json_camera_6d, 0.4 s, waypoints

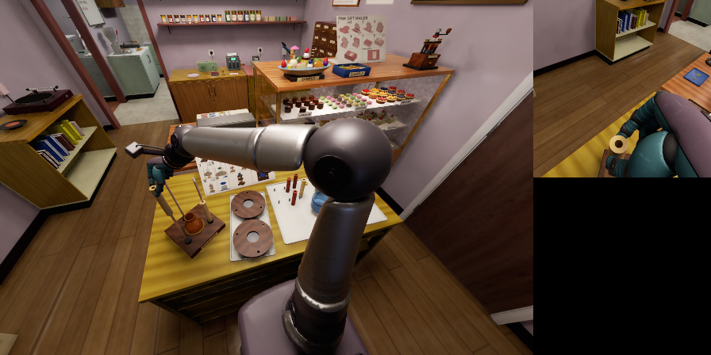R -343 37 546, -34 86 38, -70 -50 50, 9, tips 15 29 124, 16 61 126, 6 45 64, -10 42 57, -22 42 51. Base. Camera 774, 0 -72 -70
{"arm": {"position": [-0.343, 0.037, 0.546], "rotation": [-0.623, 0.092, -0.777, -0.704, -0.500, 0.505], "gripper": 0.009, "thumb": [0.015, 0.029, 0.124], "index": [0.016, 0.061, 0.126], "middle": [0.006, 0.045, 0.064], "ring": [-0.010, 0.042, 0.057], "little": [-0.022, 0.042, 0.051]}, "base": [0.000, 0.000, 0.000]}

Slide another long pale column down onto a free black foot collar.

{"arm": {"position": [-0.342, 0.139, 0.646], "rotation": [-0.624, 0.093, -0.776, -0.703, -0.501, 0.505], "gripper": 0.000, "thumb": [0.016, 0.038, 0.122], "index": [0.017, 0.051, 0.123], "middle": [0.006, 0.045, 0.064], "ring": [-0.010, 0.042, 0.057], "little": [-0.021, 0.041, 0.052]}, "base": [0.000, 0.000, 0.000]}
